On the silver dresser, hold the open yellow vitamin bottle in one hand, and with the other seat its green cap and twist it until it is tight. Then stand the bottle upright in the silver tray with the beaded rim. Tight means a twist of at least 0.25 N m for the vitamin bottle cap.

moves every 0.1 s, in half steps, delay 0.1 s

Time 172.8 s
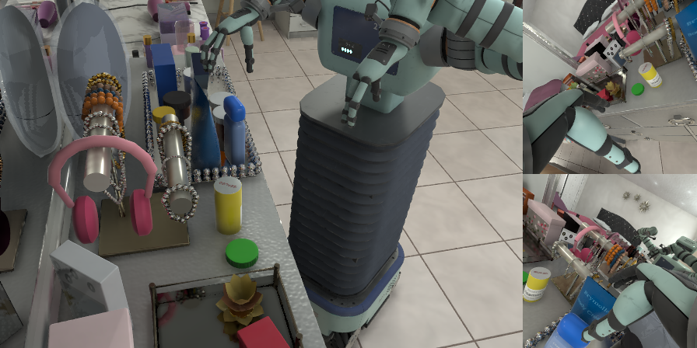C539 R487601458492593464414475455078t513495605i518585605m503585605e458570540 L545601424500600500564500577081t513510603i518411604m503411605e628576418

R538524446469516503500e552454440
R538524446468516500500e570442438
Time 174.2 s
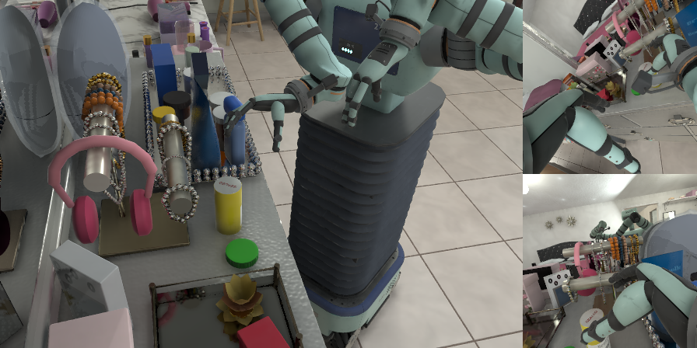C539 R497618424469548418405480524079t513494604i518585605m503585606e499560502 L545601424500600500564500577081t513510603i518411604m503411605e628576418

R476510493478516483500e503516490
R480506495483514486500e505512491
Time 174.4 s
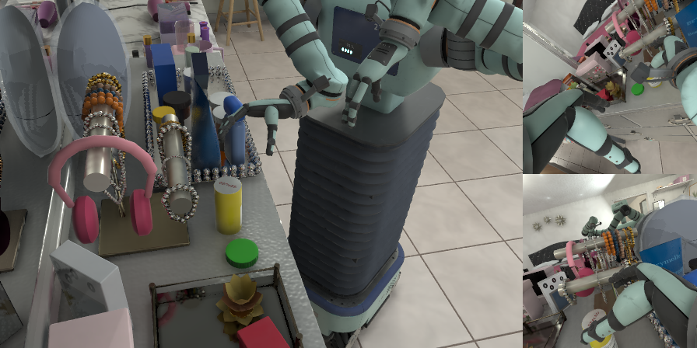C539 R494619422467542416406489532079t513494604i518585605m503585606e500561501 L545601424500600500564500577081t513510603i518411604m503411605e628576418

R488504498488510489500e506508494
R491502500491506492500e508506493
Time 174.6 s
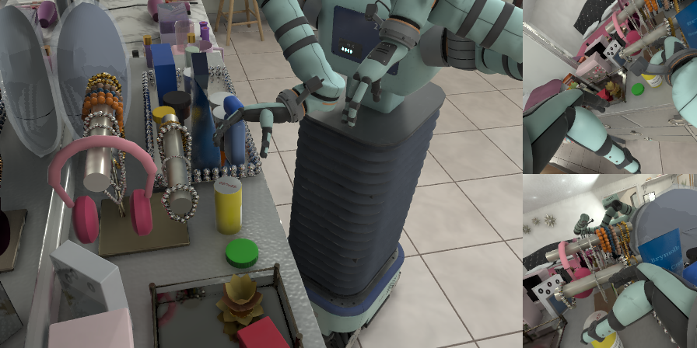C539 R492620422465539415407496537079t513494604i518585605m503585606e500562500 L545601424500600500564500577081t513510603i518411604m503411605e628576418

R495500502495504497500
R498496503498502499500
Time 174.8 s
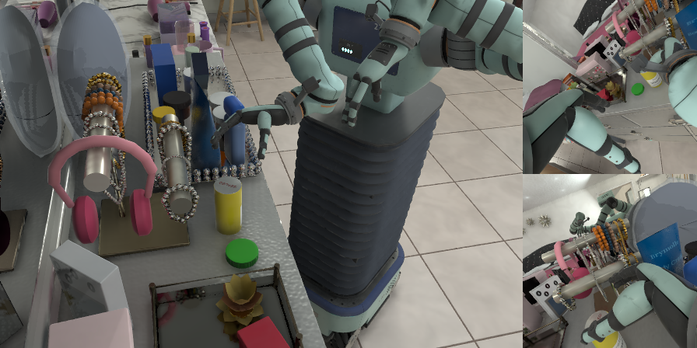C539 R491621421464537415408499539079t513494604i518585605m503585606e501562500 L545601424500600500564500577081t513510603i518411604m503411605e628576418

hold
hold
hold
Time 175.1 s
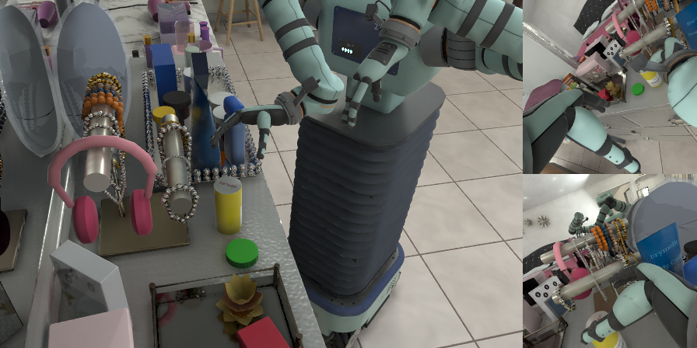C539 R491621421464537415408500539079t513494604i518585605m503585606e501562500 L545601424500600500564500577081t513510603i518411604m503411605e628576418

hold
R500496504
R499494506
hold
